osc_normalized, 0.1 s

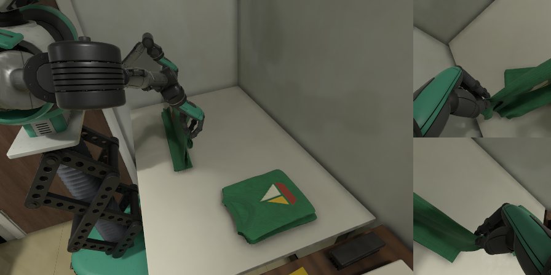R 413 -139 939, -25 1 -97, 97 0 -25, 0, tips 13 39 125, 22 51 126, 1 50 126, -12 47 122, -27 49 109. L 421 277 940, -26 -1 -97, -97 -1 26, 0, tips 15 -37 125, 22 -52 126, 4 -50 125, -13 -47 122, -28 -49 109. Base. Camera 305 -790 1419, 20 76 -62, 95 -31 -8

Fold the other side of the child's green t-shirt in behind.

[-0.049, 0.000, 0.023, 0.005, 0.008, -0.001, 1.00, 0.000, 0.000, 0.000, 0.000, 0.000, 0.000, 0.000, 0.000, 0.000, 0.000, 0.000, 0.000, 0.000, 0.000, 0.000, -0.052, 0.001, 0.021, 0.000, 0.007, 0.001, 1.00, 0.000, 0.000, 0.000, 0.000, 0.000, 0.000, 0.000, 0.000, 0.000, 0.000, 0.000, 0.000, 0.000, 0.000, 0.000, 0.000, 0.000, 0.000]
